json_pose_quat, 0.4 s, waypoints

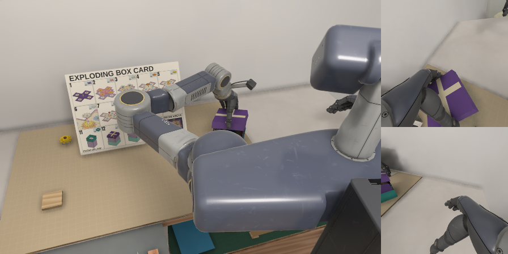R 535 -314 142, -9 49 -87, 99 17 0, 96, tips 15 -13 123, 21 106 124, 4 107 125, -13 107 121, -28 104 102. L 556 87 137, -18 -13 -98, -93 34 12, 96, tips 15 17 120, 20 -109 122, 4 -108 124, -12 -108 120, -28 -102 103. Camera -315 293 816, 77 -4 -64, -4 -100 2
{"right": {"position": [0.535, -0.314, 0.142], "rotation": [0.199, -0.622, -0.739, -0.166], "gripper": 0.096, "thumb": [0.015, -0.013, 0.123], "index": [0.021, 0.106, 0.124], "middle": [0.004, 0.107, 0.125], "ring": [-0.013, 0.107, 0.121], "little": [-0.028, 0.104, 0.102]}, "left": {"position": [0.556, 0.087, 0.137], "rotation": [0.112, 0.575, -0.811, 0.002], "gripper": 0.096, "thumb": [0.015, 0.017, 0.120], "index": [0.020, -0.109, 0.122], "middle": [0.004, -0.108, 0.124], "ring": [-0.012, -0.108, 0.120], "little": [-0.028, -0.102, 0.103]}}

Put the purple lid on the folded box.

{"right": {"position": [0.535, -0.314, 0.143], "middle": [0.004, 0.106, 0.125]}, "left": {"position": [0.548, 0.083, 0.133], "rotation": [0.114, 0.574, -0.811, 0.003], "thumb": [0.014, 0.014, 0.121], "index": [0.021, -0.105, 0.124], "middle": [0.004, -0.107, 0.125], "ring": [-0.012, -0.107, 0.120]}}
